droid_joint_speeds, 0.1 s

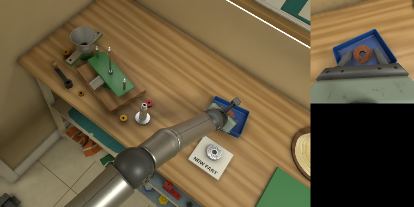R joints 8 75 -7 45 16 15 -9, 889 -157 21, 69 -13 -71, -19 -98 0, 68. Torso joints 578. Base. Camera 226 -175 1052, 44 23 -87, 60 -79 10

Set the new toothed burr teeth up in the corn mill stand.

[0.02, -0.60, 0.18, 0.98, -0.01, -0.40, -0.17, 0.38, 0.001, 0.000, 0.000, 0.00]
